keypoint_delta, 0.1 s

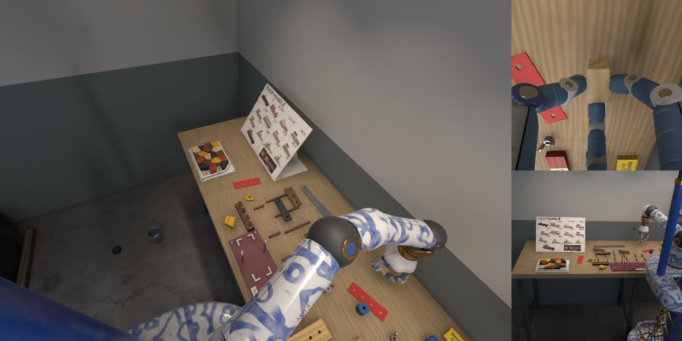R 461 778 279, 0 100 0, 100 0 -6, 22, tips 0 -19 146, 18 11 146, -14 8 146. Base. Camera 842, 3 74 68, 100 -4 0

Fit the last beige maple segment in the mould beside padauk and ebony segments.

R492493517514500499485501501t500512494i485489492m514492492 B500500500
